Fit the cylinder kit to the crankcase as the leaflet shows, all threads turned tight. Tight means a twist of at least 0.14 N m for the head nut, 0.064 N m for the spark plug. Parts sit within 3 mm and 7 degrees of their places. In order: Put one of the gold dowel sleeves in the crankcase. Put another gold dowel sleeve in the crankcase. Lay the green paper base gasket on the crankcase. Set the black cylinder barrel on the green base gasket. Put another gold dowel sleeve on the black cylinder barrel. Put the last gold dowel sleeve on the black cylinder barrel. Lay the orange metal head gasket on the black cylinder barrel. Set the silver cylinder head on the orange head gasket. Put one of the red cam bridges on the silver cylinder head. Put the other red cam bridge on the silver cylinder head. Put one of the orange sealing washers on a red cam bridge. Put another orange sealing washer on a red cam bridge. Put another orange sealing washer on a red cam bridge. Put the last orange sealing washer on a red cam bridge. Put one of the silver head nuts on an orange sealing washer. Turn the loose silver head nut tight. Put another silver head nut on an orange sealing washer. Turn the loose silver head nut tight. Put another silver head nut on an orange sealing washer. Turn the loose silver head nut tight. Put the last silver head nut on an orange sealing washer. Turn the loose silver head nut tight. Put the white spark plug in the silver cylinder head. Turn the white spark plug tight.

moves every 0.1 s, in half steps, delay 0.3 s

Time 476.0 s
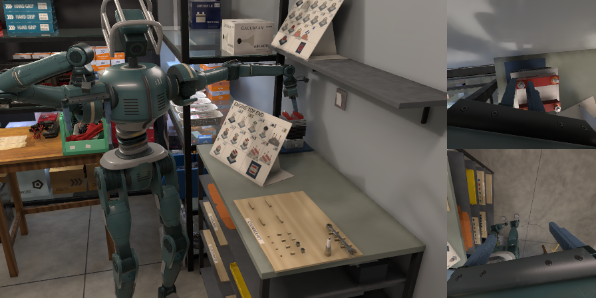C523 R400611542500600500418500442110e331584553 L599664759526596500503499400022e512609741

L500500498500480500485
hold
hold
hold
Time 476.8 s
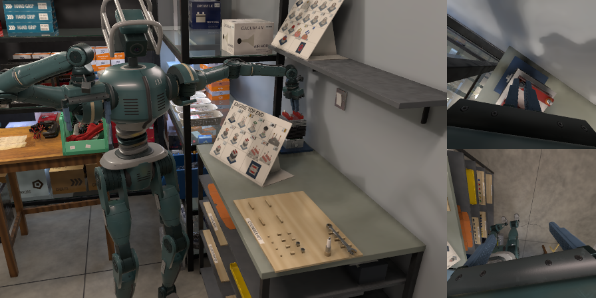C523 R400611542500600500418500442110e331584553 L599664759522596516558500419012e513607740

L502502500500520500500
L502502500500526498500
L502502500500526498500
L502502500500518500500
L502502500500508500500
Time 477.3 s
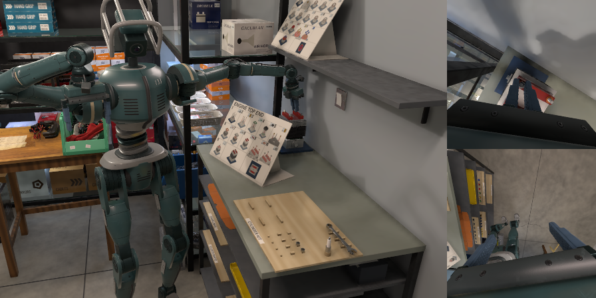C523 R400611542500600500418500442110e331584553 L599664759523596513551500414012e512607741

hold
hold
L502500500500516498500
L502500500500530498500
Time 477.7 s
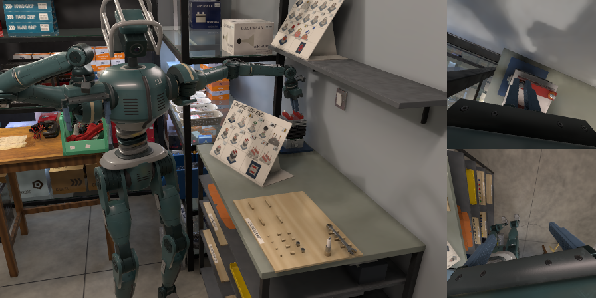C523 R400611542500600500418500442110e331584553 L599664759524596511542499409012e512607741

L502500500500536498500
L502500500500534498500
L502500500500522498500
hold
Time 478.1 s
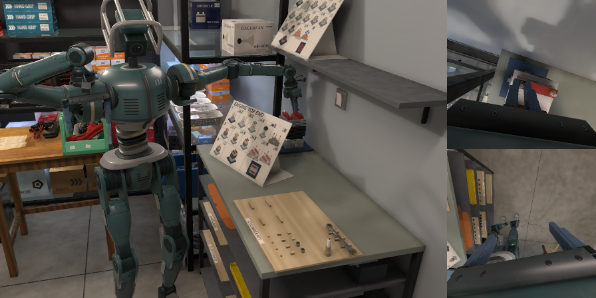C523 R400611542500600500418500442110e331584553 L599664759525596507529499404012e511608742

hold
L502500500500516500500
L502500500500530500500
L502500500500536498500
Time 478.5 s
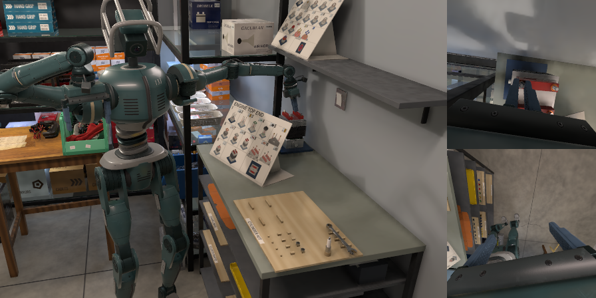C523 R400611542500600500418500442110e331584553 L599665759526596504517499402012e511608742

L502500500500534498500
L502500500500522498500
hold
hold
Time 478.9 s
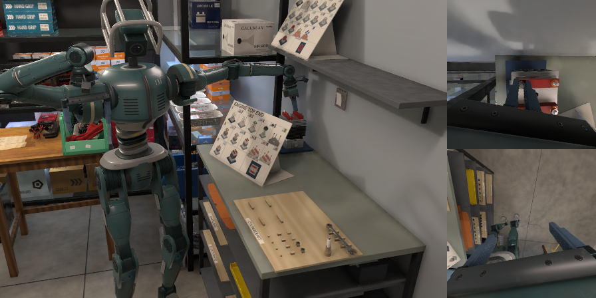C523 R400611542500600500418500442110e331584553 L599665759526596499498499400012e512609741

L502500500500518500500
L502498500500532498500
L502498498500536498500
L502498500500534498500
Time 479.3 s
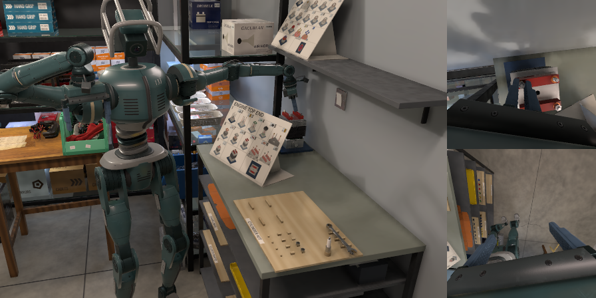C523 R400611542500600500418500442110e331584553 L599665759526596497491499400012e513610741

L502498500500524498500
hold
hold
L500500500500500500500
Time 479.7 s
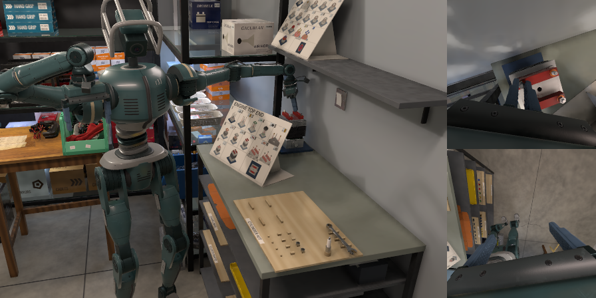C523 R400611542500600500418500442110e331584553 L599665759525596491468499405012e515611739

hold
hold
hold
L500500500500500500510
L500500500500500500509
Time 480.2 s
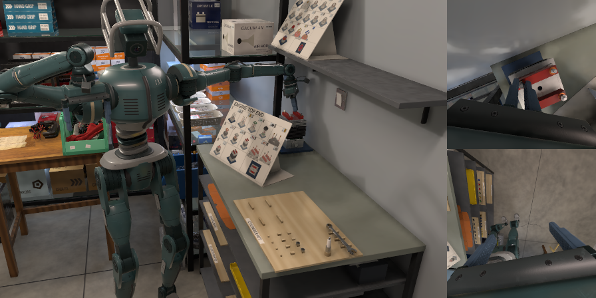C523 R400611542500600500418500442110e331584553 L599665759525596490467499406012e515611739

hold
hold
hold
L502484498500502500500
L507466492498502498500
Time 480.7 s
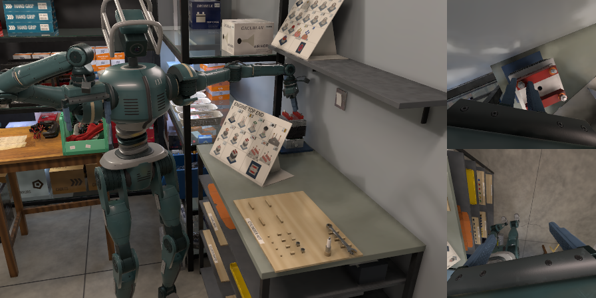C523 R400611542500600500418500442110e331584553 L599665759525596491467499406021e515611739

L522458472487500487500
L538462451474498476500
L547470427466496469500
L547478409466496467500
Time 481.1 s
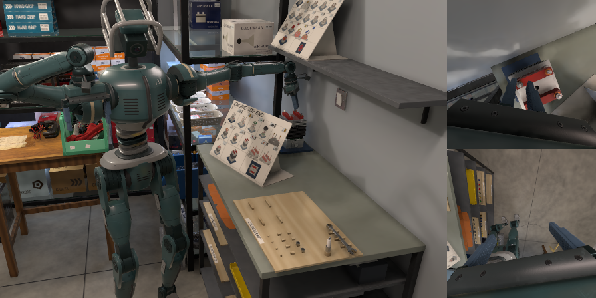C523 R400611542500600500418500442110e331584553 L601659756528595487466497406021e515610739

L529488406482494479500
L512500413498492494500
L501506430508494501500
L498506452506496500500
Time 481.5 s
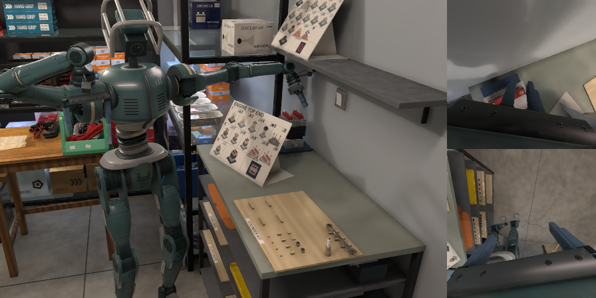C523 R400611542500600500418500442110e331584553 L610654739548583470467485407021e510613743

L498502476502496500500
hold
hold
hold
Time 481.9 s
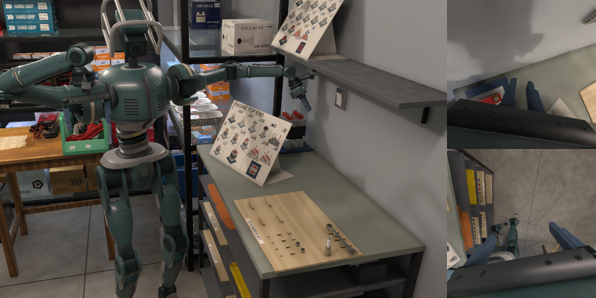C523 R400611542500600500418500442110e331584553 L610655727549584475471489405021e509611744

B505498500
B516494500
B530489500
B542485500
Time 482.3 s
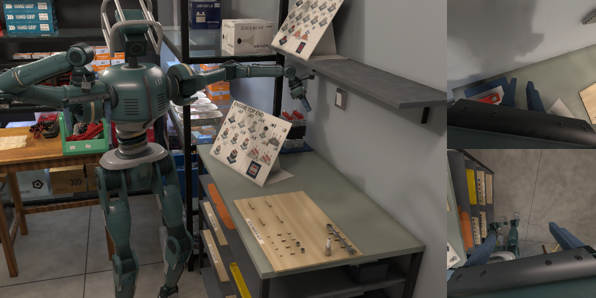C523 R400611542500600500418500442110e331584552 L610655727549584475471488405021e509611743

B551482501
B556480501
B557479501
B554480500
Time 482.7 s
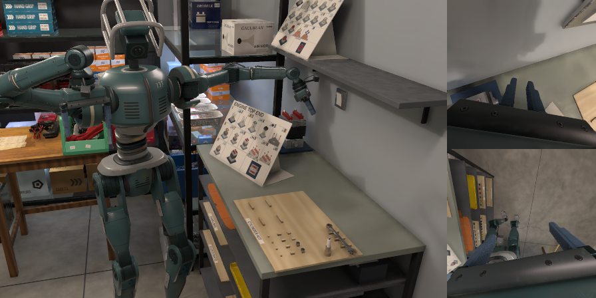C523 R405611524500600500418500442110e336584536 L615655710549584475471488405021e514611726

B548482500
B539486500
B528490501
B514495500
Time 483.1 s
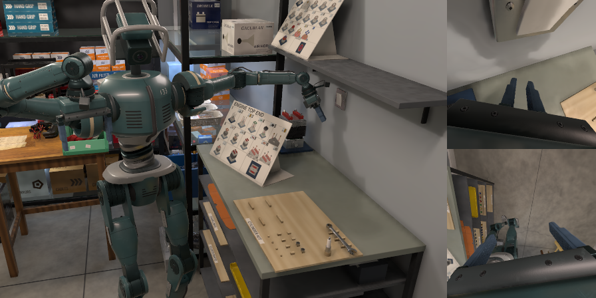C523 R412612500500600501418500442110e343584511 L621655686549584475471489405021e520611702

hold
hold
hold
hold
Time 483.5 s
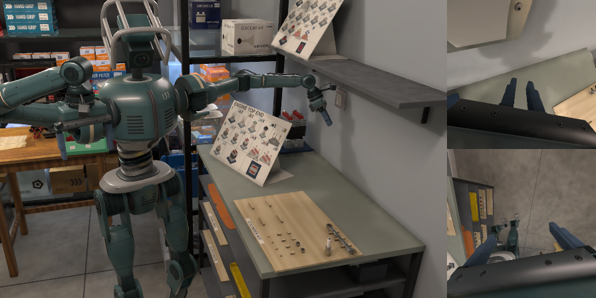C523 R414611492500600501418500442110e345584503 L624655678549584475471489405021e522611694

hold
hold
hold
hold
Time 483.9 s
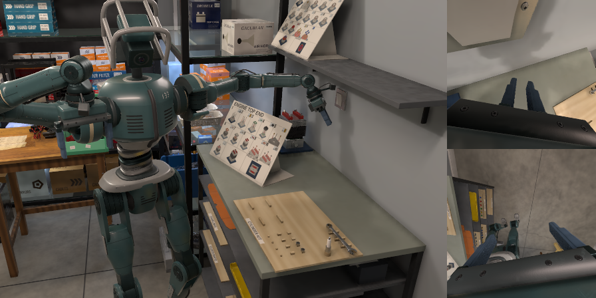C523 R414611492500600501418500442110e345584504 L623655679549584475471489405021e522611695

L500500496
L494502475500498506500
L488504451499496512500
L480508418501494520500
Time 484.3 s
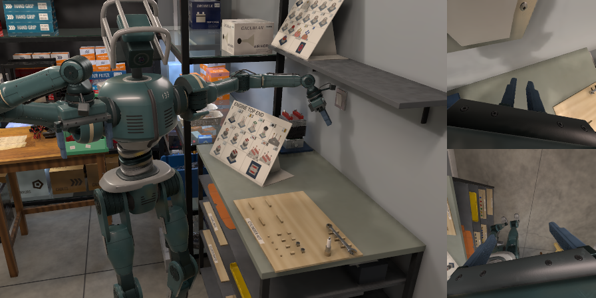C523 R414611492500600500418500442110e345584504 L623655678549584475471488405021e522611695

L473512398500490524500
L468516385500488522500
L464518383501488520500
L461520383501488518500
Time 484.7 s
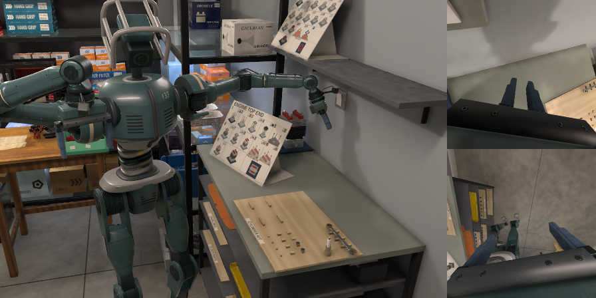C523 R414611492500600500418500442110e345584504 L620657662539589477478485404021e526609692

L461524383501488516500
L459526383501488516500
L456528384503490516500
L456528386503490514500
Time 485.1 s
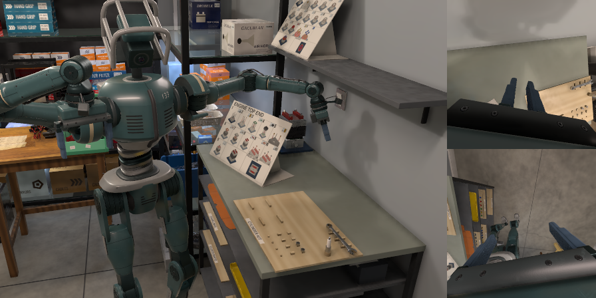C523 R414611492500600500418500442110e345584504 L612661637529594481489484402021e532609686

L456530386503488510500
L454532388503488510500
L454534388503490510500
L454534388503490510500
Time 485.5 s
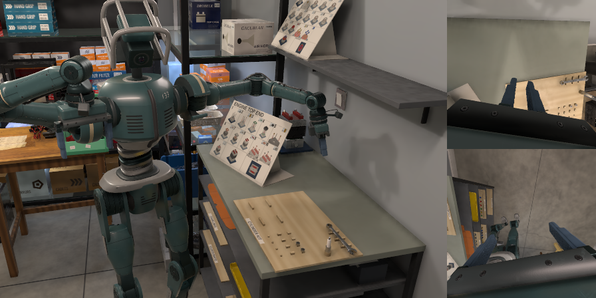C523 R414611492500600500418500442110e345584504 L603667612521597485499485401021e541611675

L454534390503488508500e536514416
L454534390505488508500
L454534390505490508500
L454538390503490508500
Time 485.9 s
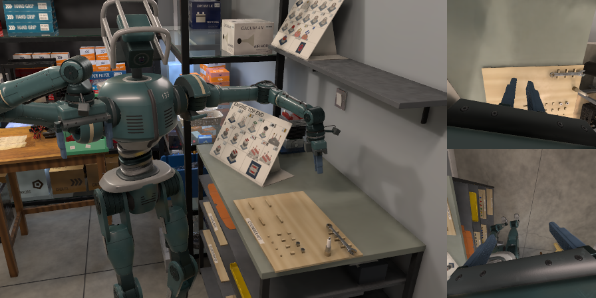C523 R414611492500600500418500442110e345584504 L593675588515598489508488401021e549615659

L454538390503488508500
L454536390505488508500
L454536390505488508500
L456536388503490508500e482520384
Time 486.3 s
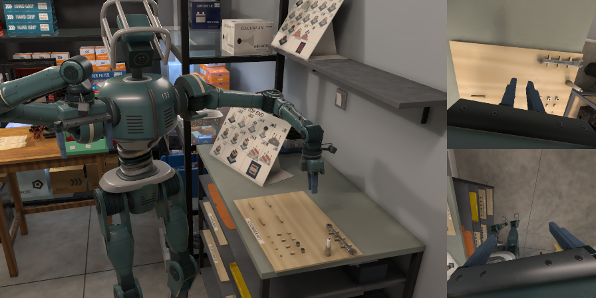C523 R414611492500600500418500442110e345584504 L583683565509599494517492402021e553620637

L456538390503490508500e473514382
L461542403504492506500e464518389
L468548419502492504500
L482550451
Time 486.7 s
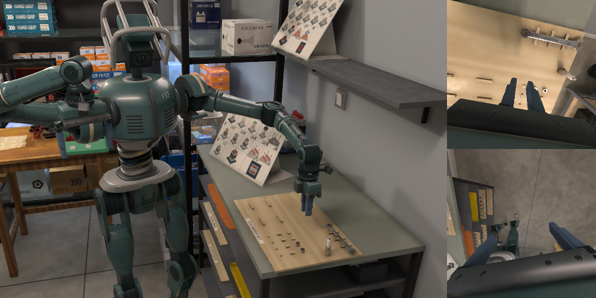C523 R414611492500600500418500442110e345584504 L574692541503600498526497403021e550625612

L493544479
L500526496500500500500
L500508500
hold
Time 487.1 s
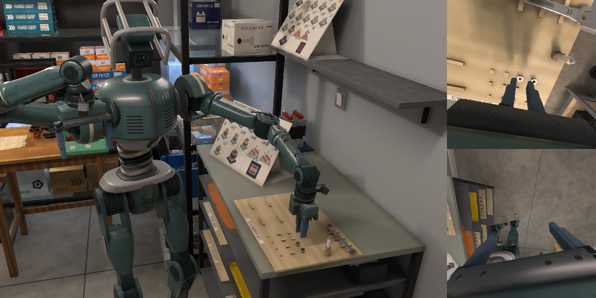C523 R414611492500600500418500442110e345584504 L569702529500600499529499404021e543630597

hold
hold
hold
hold
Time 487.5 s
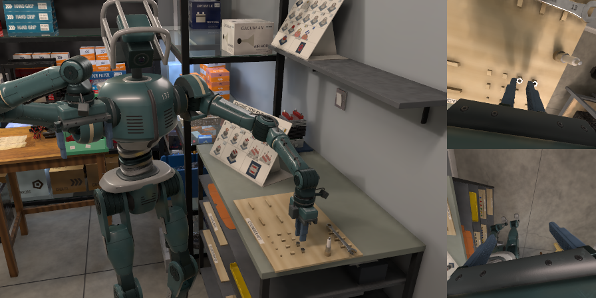C523 R414611492500600500418500442110e345584504 L569703529500600499529499404021e542631597

L496516500
L492532501
L492534501
L498524502
hold
L500504500
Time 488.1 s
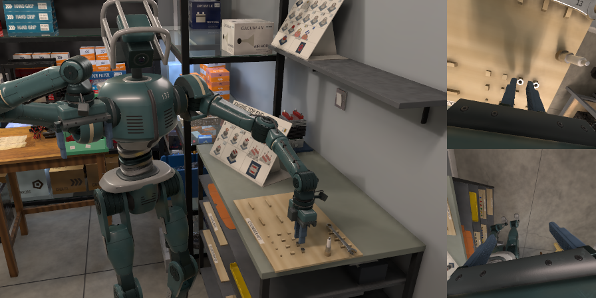C523 R414611492500600500418500442110e345584504 L568707529500600500529500404021e541633596

hold
L500500500502500500488
hold
L500498500500500500500
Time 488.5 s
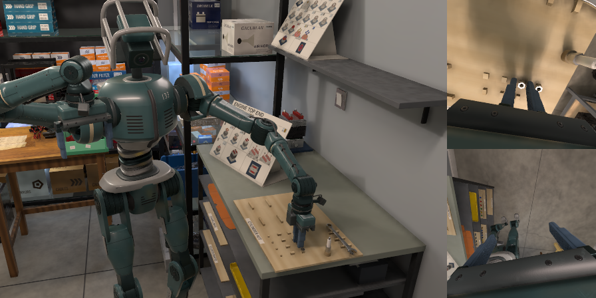C523 R414611492500600500418500442110e345584504 L568710529500600499529499404021e541634596

hold
L500490500
L500476500
L500466500
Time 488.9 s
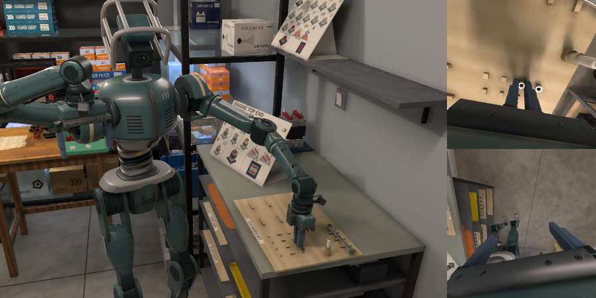C523 R414611492500600500418500442110e345584504 L568709529500600500529500404013e541634596

L500468500
L500476500
L500488500
hold
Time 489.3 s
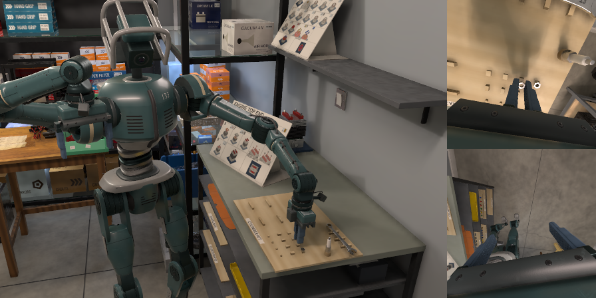C523 R414611492500600500418500442110e345584504 L568704529500600500529500404012e543631597

hold
hold
hold
B496501500
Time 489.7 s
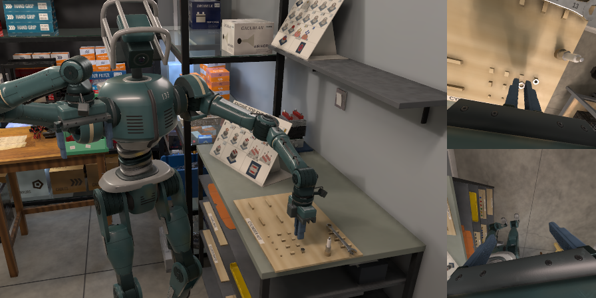C523 R414611492500600500418500442110e345584504 L568702529500600500529500404012e543631598

B487505500
B474510500
B461514500
B451518500
B445520499
B444521499
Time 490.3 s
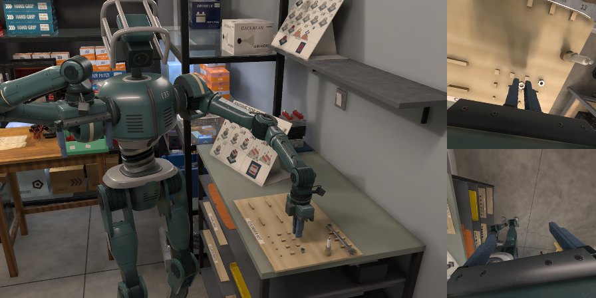C523 R412612500500600501418500442110e342584514 L566702537500600500529500404012e540631608

B447519500
B453517500
B463513500
B476509500
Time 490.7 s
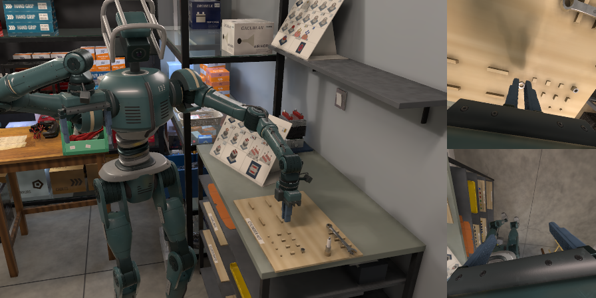C523 R405611524500600500418500442110e336584538 L559702561500600500529500404012e533631632

B490504500
hold
hold
hold
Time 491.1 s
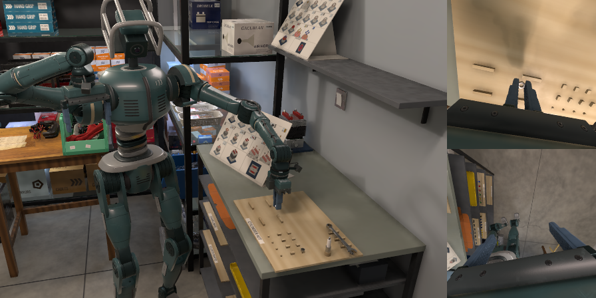C523 R400611540500600500418500442110e332584550 L555702576500600499529499404012e530631644

hold
hold
hold
L513494519500492502500
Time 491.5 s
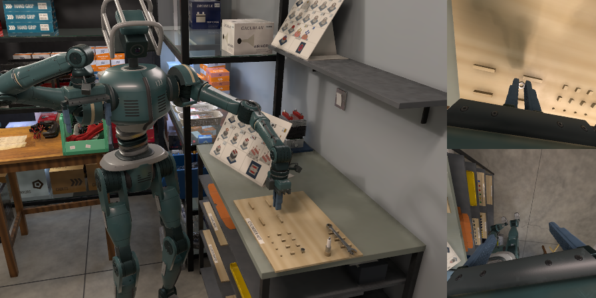C523 R401611538500600500418500442110e332584550 L555702575500600500529500404012e530631643

L527484544500484504500
L545476571502474506500
L556472588502468506500
L563468599503464508500
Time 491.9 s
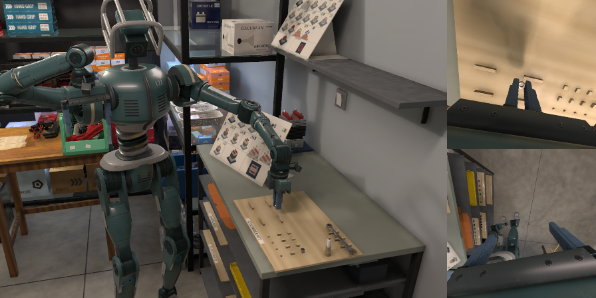C523 R401611538500600501418500442110e332584550 L557701578500600500533500406012e532630648

L565468603503460508500
L567466603505460508500e515476567
L564468605505460508500e514476557
L562468605505460508500e508482555
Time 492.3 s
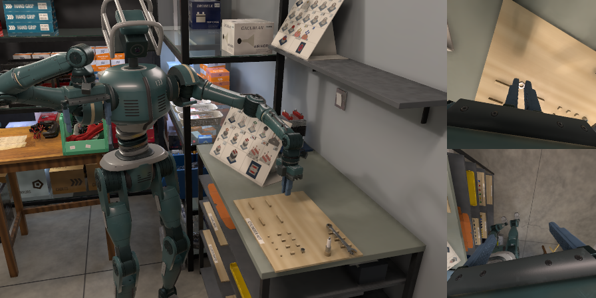C523 R401611539500600501418500442110e332584550 L569694597495600501555504416012e538627664

L558468607505460508500e506484551
L556468608505462508500e505482544
L552468612507462509500
L546468614507460509500
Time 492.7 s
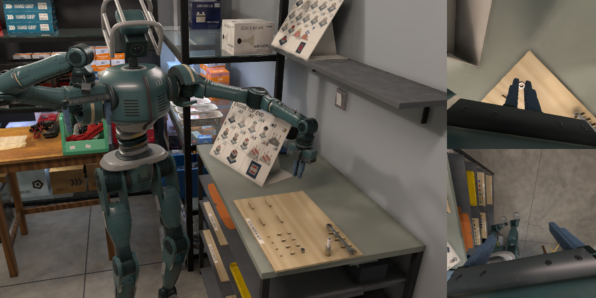C523 R401611539500600500418500442110e332585550 L582687620488599502577510437012e540623676

L537468617508458507500
L521472620510458505500
L503474625510458503500
L485476623510458503500
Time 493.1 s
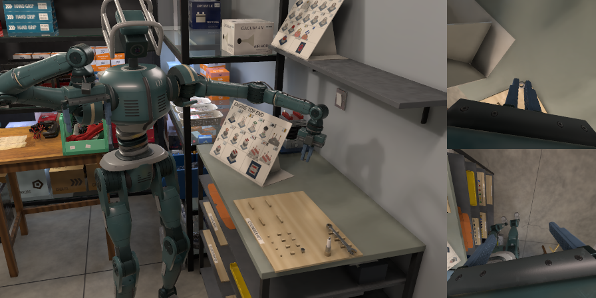C523 R401611539500600500418500442110e332585550 L593680645481598502591518463012e540619686

L471478622508458501500
L459480619508460501500
L455480619510460501500
L453480617510462501500
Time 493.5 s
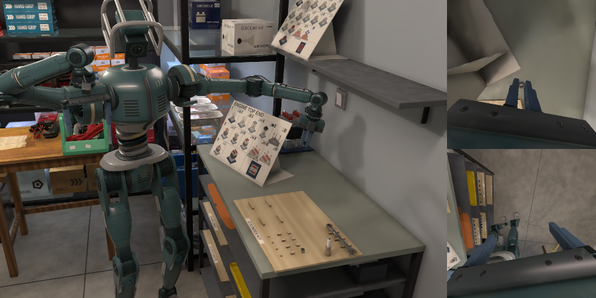C523 R401611539500600500418500442110e332585550 L592674671479598502598521495012e536616707

L451480615508462499500
L449480615508462499500e432474581
L451480617508462499500e431482571
L463480620508462499500
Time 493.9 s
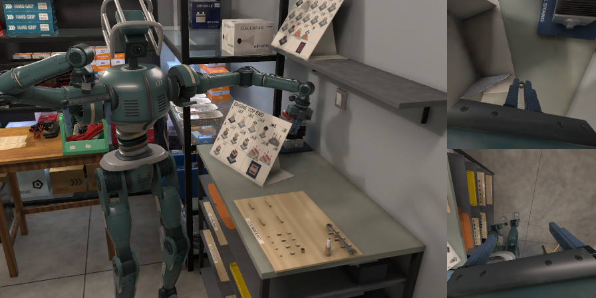C523 R401611539500600501418500442110e332585550 L582670697480598503595519525012e523609728

L479480623508464497500
L499482624505468490500
L515484623501470482500
L530486616498474478500
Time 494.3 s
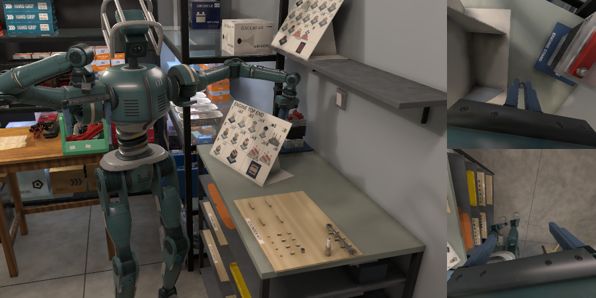C523 R401611539500600500418500442110e332584550 L572665722481598503584515552012e510605740

L536486605498478478500
L534490579499484482500
L526494550501490488500
L514498523500496494500
